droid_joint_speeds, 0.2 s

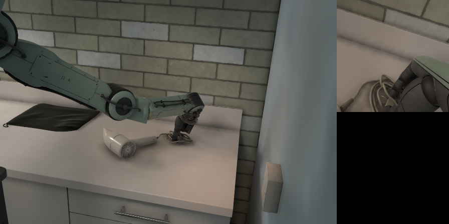R joints 38 50 34 38 -64 -37, 740 -333 22, 4 33 -94, 99 -10 0, 8, tips 19 36 148, 22 72 149, 8 54 76, -14 52 68. Torso joints 671. Camera -589 -576 671, 91 19 -37, 23 -97 4

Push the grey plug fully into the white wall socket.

[-0.05, -0.21, 0.53, -0.28, -0.09, 0.39, 1.00, 0.000, 0.000, 0.000, 0.000, 0.000, 0.000, 0.000, 0.000, 0.000, 0.000, 0.000, 0.000, 0.001]
